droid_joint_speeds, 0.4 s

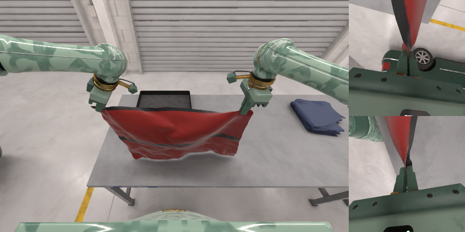R joints 79 50 -76 101 123 -118 -1, 452 -264 1218, 0 0 -100, 100 1 0, 4. L joints 106 35 -115 100 127 -122 14, 452 276 1235, 0 50 -86, -100 1 0, 2. Torso joints 559. Base. Head 0 49. Camera 95 0 1594, 66 0 -75, 0 -100 0

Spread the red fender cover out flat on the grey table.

[-0.02, -0.01, -0.01, -0.02, -0.03, 0.03, -0.03, 0.95, -0.02, -0.02, -0.03, -0.04, -0.03, 0.06, -0.04, 1.00, 0.094, 0.000, 0.000, 0.000, 0.00, 0.00]
